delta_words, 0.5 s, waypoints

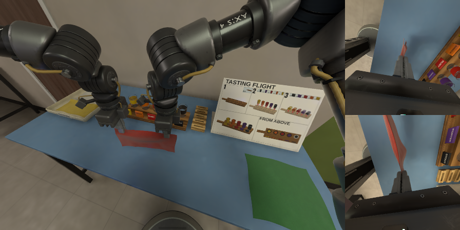R -21 350 270, -1 100 0, 14 0 99, 2. L -199 350 294, 0 100 0, 13 0 99, 2. Base. Head 0 43. Camera 1345, 0 68 73, 100 0 0

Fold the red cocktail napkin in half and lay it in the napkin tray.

R left 1 tipaway 0 close 2 L right 0 close 2 B500500667 E499500
